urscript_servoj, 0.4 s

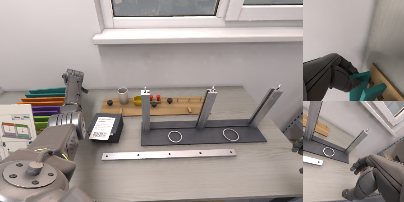R joints 125 56 -125 127 65 -58 74, 488 -186 195, 1 2 -100, 100 9 1, 46, tips 12 10 105, 20 69 106, 5 69 106, -8 34 56, -18 33 50. L joints 40 41 31 43 -23 -50 -21, 440 795 63, -39 57 -73, -83 -56 0, 4, tips 12 -31 104, 20 -47 106, 5 -47 105, -8 -35 48, -18 -34 44. Torso joints 635. Base. Head 32 41. Camera 125 46 563, 63 40 -66, 53 -85 0
servoj([2.1775, 0.9801, -2.1811, 2.2136, 1.1387, -1.0151, 1.2885]) # right
rq_move(109) # right
set_thumb([0.012, 0.010, 0.105]) # right
set_index([0.020, 0.069, 0.106]) # right
set_middle([0.005, 0.069, 0.106]) # right
set_ring([-0.008, 0.034, 0.056]) # right
set_little([-0.018, 0.033, 0.050]) # right
servoj([0.6964, 0.7234, 0.5416, 0.7491, -0.4053, -0.8770, -0.3655]) # left
rq_move(243) # left
set_thumb([0.012, -0.031, 0.104]) # left
set_index([0.020, -0.047, 0.106]) # left
set_middle([0.005, -0.047, 0.105]) # left
set_ring([-0.008, -0.035, 0.048]) # left
set_little([-0.018, -0.034, 0.044]) # left
set_torso([0.635])
set_base([0.000, 0.000, 0.0000])
set_head([0.5600, 0.7225])

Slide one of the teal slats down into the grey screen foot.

rq_move(108) # right
set_thumb([0.012, 0.009, 0.105]) # right
set_index([0.020, 0.070, 0.106]) # right
servoj([0.6996, 0.7221, 0.5361, 0.7618, -0.4105, -0.8907, -0.3687]) # left
rq_move(255) # left
set_thumb([0.016, -0.051, 0.096]) # left
set_index([0.018, -0.034, 0.101]) # left
set_middle([0.004, -0.039, 0.100]) # left
set_ring([-0.008, -0.036, 0.047]) # left
set_little([-0.018, -0.035, 0.043]) # left
set_base([0.000, 0.000, 0.0002])
